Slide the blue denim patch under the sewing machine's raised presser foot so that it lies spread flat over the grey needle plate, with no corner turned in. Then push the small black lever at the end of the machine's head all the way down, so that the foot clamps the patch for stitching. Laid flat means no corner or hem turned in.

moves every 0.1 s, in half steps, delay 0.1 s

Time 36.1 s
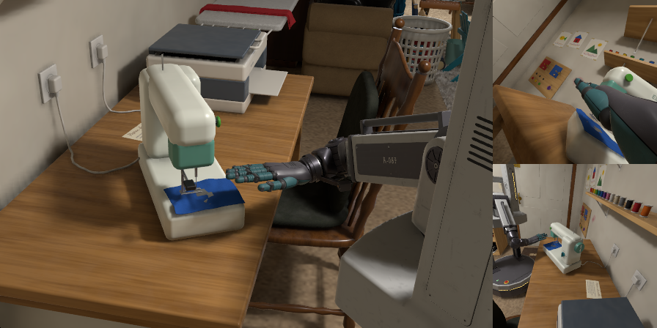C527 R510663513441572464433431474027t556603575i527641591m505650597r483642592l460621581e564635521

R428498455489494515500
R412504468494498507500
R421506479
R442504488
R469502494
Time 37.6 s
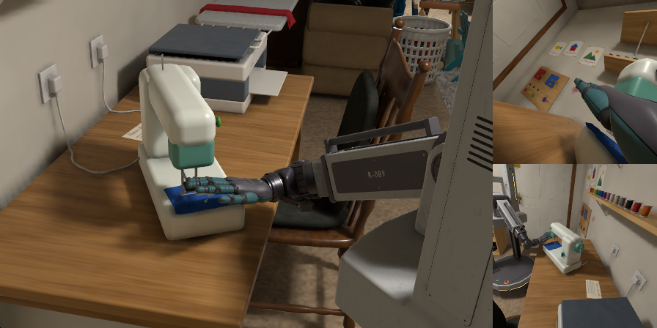C527 R488666502436563457440423477027t556603575i527641591m505650596r483643591l460621581e547643514

R501512502r499498502
R501512502
R499512503r499499501
R499512503r499498502
R500512500
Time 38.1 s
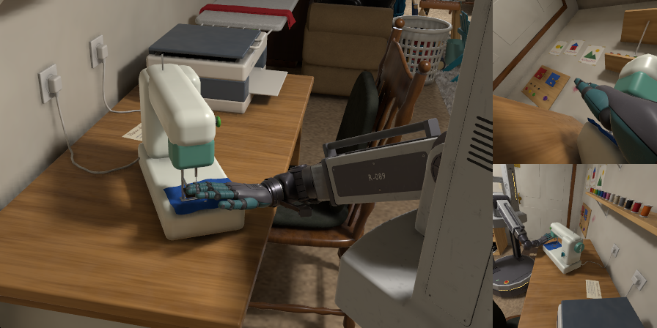C527 R488669502436563457440423477027t556603575i527641591m505649597r483642592l460621581e547646515

R500514500r499498503
R499514503r499498503
R499514503r500495507
R499516503r499495507
R499498503499500498500
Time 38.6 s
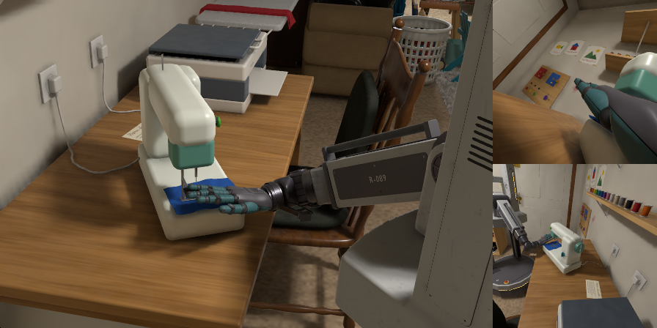C527 R489671502435563457441423476027t556603575i527641591m505649597r483648583l460621581e546649515

Rr499492512
Rr499491512
Rr499491511
Rr499491511
Rr499490511
R500500500r499489512
R502486499r499488513
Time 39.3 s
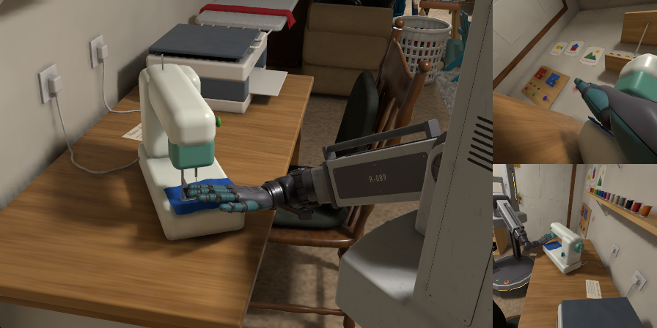C527 R489670502435562457441422477027t556603575i527641591m505649597r482644589l460621581e547648515

R512472502
R532462508r501490510
R556460515r501496504
R577468522r501506495
R587476530501500497500r501508492
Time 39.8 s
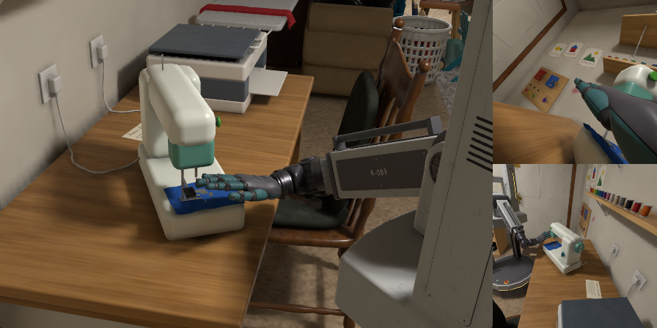C527 R497662504435563457440423477027t556603575i527641591m505649597r482632602l460621581e556639516

R588480538503500492500r500508492
R584480544507502486500r500503496
R577478552512502477500r500503497
R563482549512502477500
R533490532507500486500r500501499
